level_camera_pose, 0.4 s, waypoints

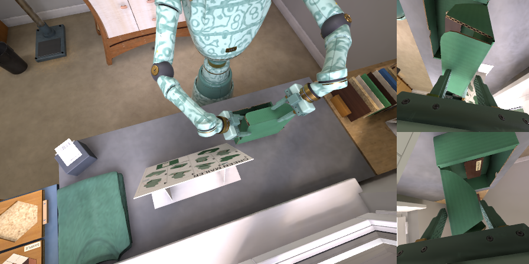R 202 701 310, 82 53 22, -26 0 97, 69. L 326 642 338, -49 86 -13, 27 0 -96, 48. Base. Camera 872, 0 93 37, 100 0 0
R551675327582553522474500597069 L581661334451586487527500404048 B500500500

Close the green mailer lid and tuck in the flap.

R536677329576561520474501597053 L581661334451586486527500404048
